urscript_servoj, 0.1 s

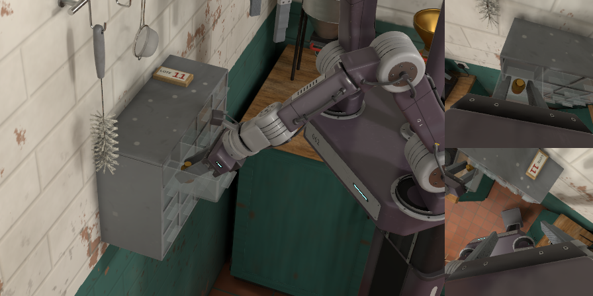R joints 4 -7 73 0 114 -4, 278 -204 1582, 0 0 -100, 0 -100 0, 110. L joints -16 22 107 66 22 -86, 531 -41 1356, 50 -50 -71, -71 -71 0, 41. Torso joints 956. Camera 1004 1071 2415, -34 -69 -63, -91 41 5
servoj([0.0753, -0.1146, 1.2750, 0.0000, 1.9813, -0.0754]) # right
rq_move(0) # right
servoj([-0.2809, 0.3898, 1.8717, 1.1500, 0.3826, -1.4937]) # left
rq_move(161) # left
set_torso([0.956])

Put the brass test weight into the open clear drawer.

servoj([0.0746, -0.1156, 1.2757, 0.0000, 1.9815, -0.0746]) # right
servoj([-0.2774, 0.3587, 1.8638, 1.0681, 0.4023, -1.4076]) # left
